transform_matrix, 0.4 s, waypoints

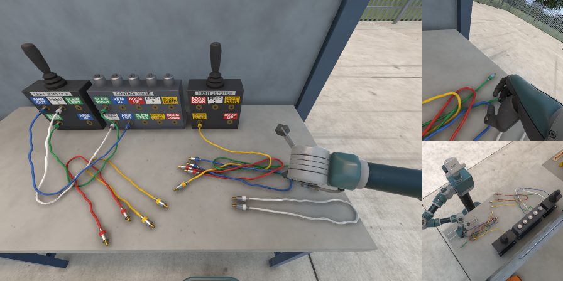R 422 -269 53, 23 12 -97, 38 -93 -3, 11, tips 17 28 106, 18 65 108, 6 44 74, -10 40 66, -22 39 59. Base. Head 0 47. Camera 131 -5 522, 68 0 -73, 0 -100 0
matrix: 0.896 0.378 0.231 0.422 0.359 -0.925 0.123 -0.269 0.260 -0.027 -0.965 0.053; gripper: 0.011; thumb: 0.017 0.028 0.106; index: 0.018 0.065 0.108; middle: 0.006 0.044 0.074; ring: -0.010 0.040 0.066; little: -0.022 0.039 0.059
base: 0.000 0.000 0.000
head: 0.000 0.821

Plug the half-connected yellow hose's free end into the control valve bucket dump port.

matrix: 0.895 0.383 0.228 0.417 0.364 -0.923 0.122 -0.278 0.257 -0.026 -0.966 0.039; thumb: 0.017 0.029 0.106; index: 0.018 0.066 0.108; middle: 0.006 0.043 0.074; little: -0.021 0.039 0.059
